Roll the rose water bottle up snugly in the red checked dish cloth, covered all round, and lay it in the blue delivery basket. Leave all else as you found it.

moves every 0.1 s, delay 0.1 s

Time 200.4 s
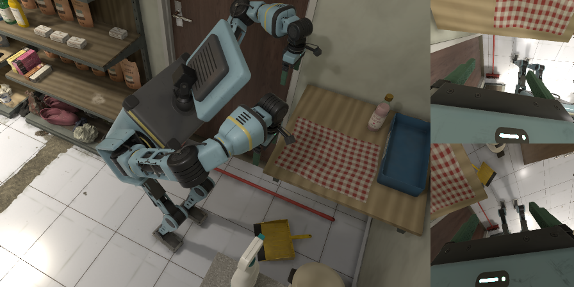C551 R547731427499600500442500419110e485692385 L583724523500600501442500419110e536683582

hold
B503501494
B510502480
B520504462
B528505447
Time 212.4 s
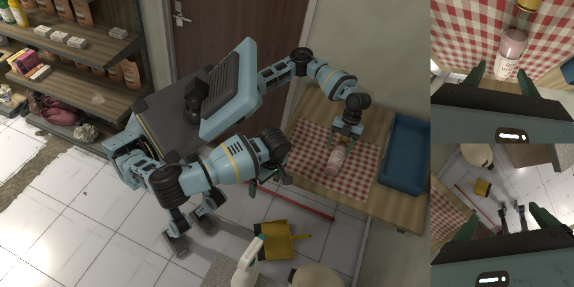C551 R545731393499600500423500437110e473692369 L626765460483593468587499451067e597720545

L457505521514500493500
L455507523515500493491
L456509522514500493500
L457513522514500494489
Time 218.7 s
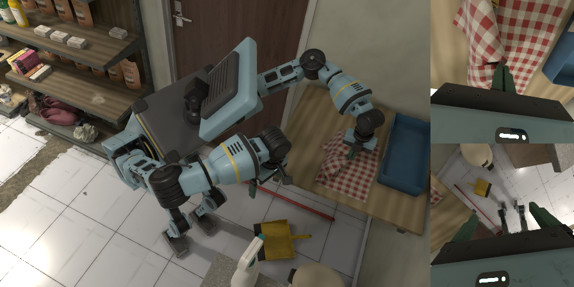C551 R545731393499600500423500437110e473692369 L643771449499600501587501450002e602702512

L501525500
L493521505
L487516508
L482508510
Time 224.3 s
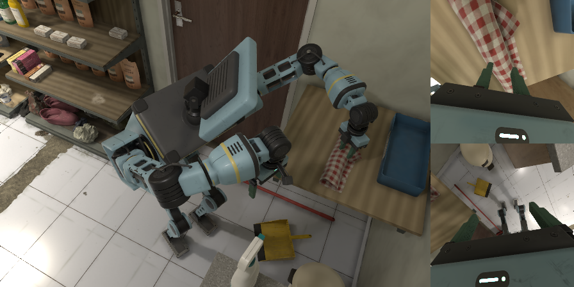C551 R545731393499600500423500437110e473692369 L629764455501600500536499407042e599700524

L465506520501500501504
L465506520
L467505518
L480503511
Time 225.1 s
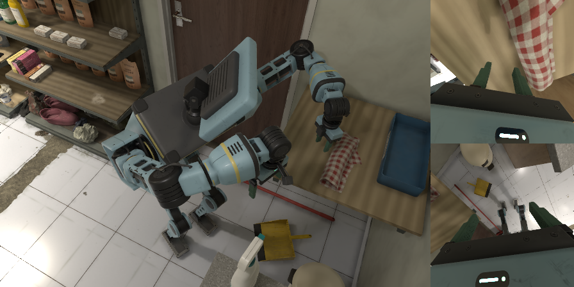C551 R545731393499600500423500437110e473692369 L614766463500600500535500406046e596707538

L516521491
L523516487
L526505485
L527500485
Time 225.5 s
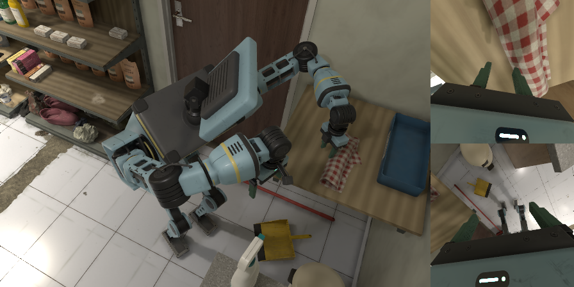C551 R545731393499600500423500437110e473692369 L624772457500600501535501406046e598704530

L527499485
L528501485
L528503485500500500500
L528504486
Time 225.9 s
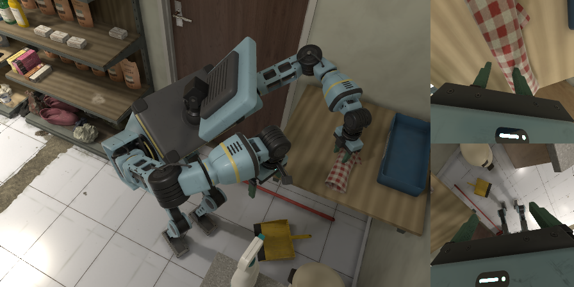C551 R544731393499600500423500437110e473692369 L635771451500600500535500406046e600702519

L527504487
L527504487
L528504486
L528503485
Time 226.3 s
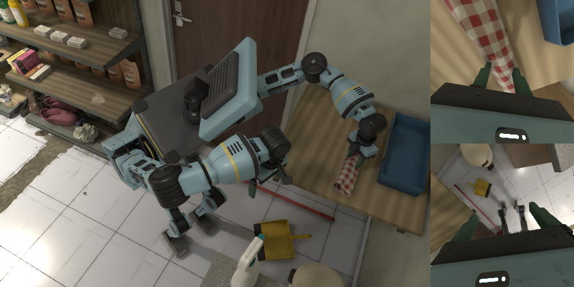C551 R544731393499600500423500437110e473692369 L646771445500600500535500407046e602703507

L528504485
L527505486
L526503487
L519496490
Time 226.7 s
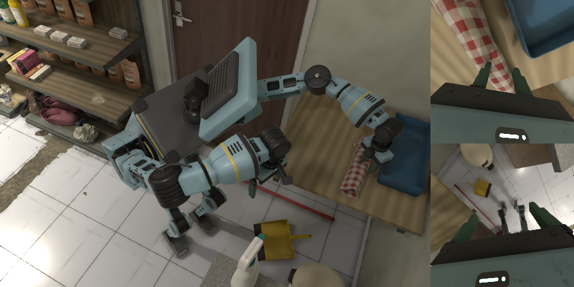C551 R545731393499600500423500437110e473692369 L658771439499600501536501407046e604707492

L509487495499500499500
L498479502
L490477506499499499507
L490486507500492500500
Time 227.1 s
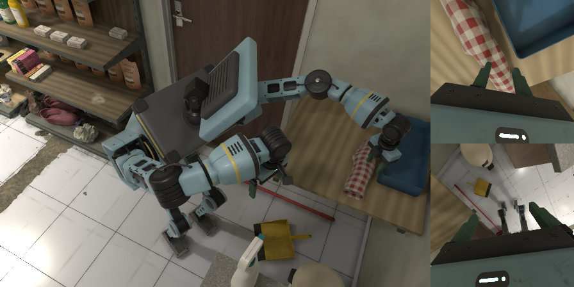C551 R545731393499600500423500437110e473692369 L658763438501600500536500407053e603705492

L493497506500485501508
L495501505500482501500
L495501505500482500508
L494501506500482500500
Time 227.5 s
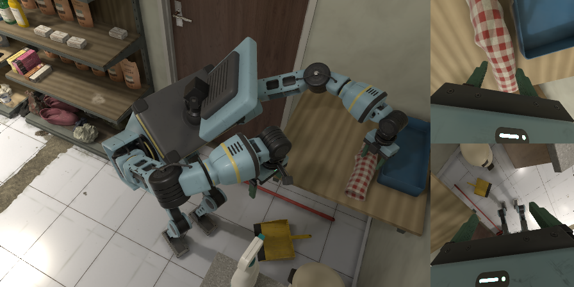C551 R545731393499600500423500437110e473692369 L656763441500600500558500418069e602702496

L494500506500482500508
L494500505500481500500
L495501505500482500508
L495501505500482500500
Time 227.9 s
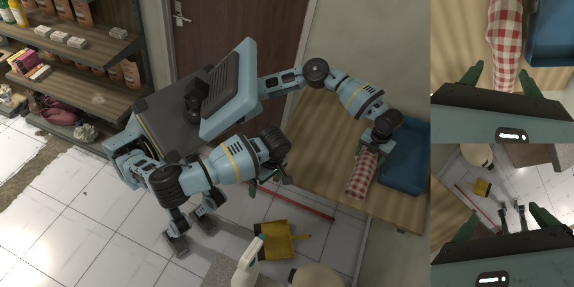C551 R545731393499600500423500437110e473692369 L653763443500600500578500437085e601700500

L495501505500483500500
L496500503500490501500
L499500501
L500500500500499500500
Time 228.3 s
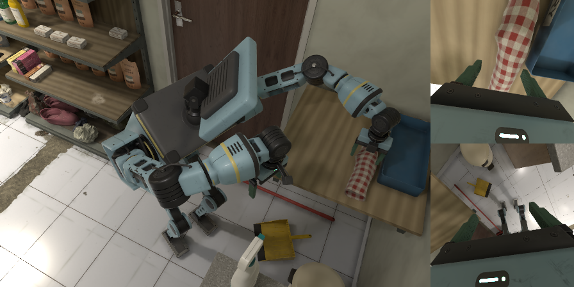C551 R545731393499600500423500437110e473692369 L652763445500600500587500451085e601699502

hold
hold
L508513496497502495500
L516526492495502491500
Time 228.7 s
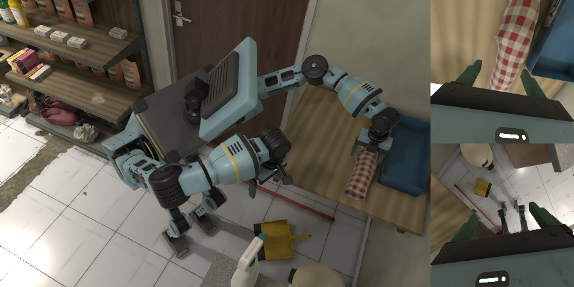C551 R545731393499600500423500437110e473692369 L653765444503600498587497451085e601700503

L513530493497501493500
L507527496
L504525498
L502524499
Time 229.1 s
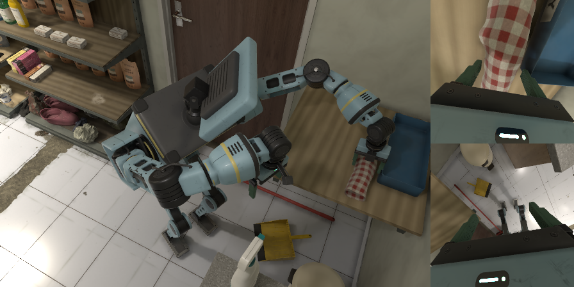C551 R545731393499600500423500437110e473692369 L657777442509600496586490450085e603704501

L501515499
hold
hold
L500500500499500500460
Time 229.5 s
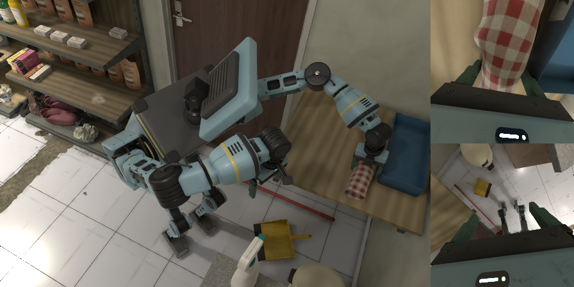C551 R545731393499600500423500437110e473692369 L657781442509599496586490450085e604706501

L500500500499500500460
L500500500500500500460
L500500500500500500460
L500500500500500500490
